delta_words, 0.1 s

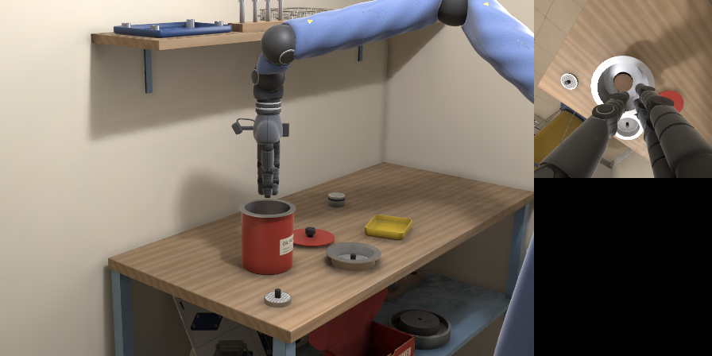R 7 500 1692, 0 100 -1, 4 1 100, 8, tips 0 0 185, 15 31 191, -15 30 191. Base. Camera 708, 0 27 96, 100 -1 0

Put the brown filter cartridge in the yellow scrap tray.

R open 4t500497500i500501500m500501500 B500500500
